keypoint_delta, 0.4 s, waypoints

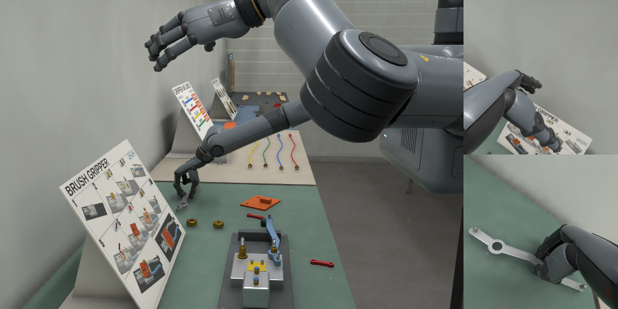R -149 487 1454, 1 100 0, -96 1 28, 10, tips 16 34 123, 25 61 125, 6 61 124, -13 41 57. L -90 5 853, -48 55 68, 80 -4 60, 96, tips 17 13 122, 29 -106 123, 6 -107 125, -18 -107 121. Base. Camera 505, 0 23 97, 100 0 0

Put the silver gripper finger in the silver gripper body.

R500443501489501503509501497t504527488i499485494m500487494r500500500 L500500500 B500500500
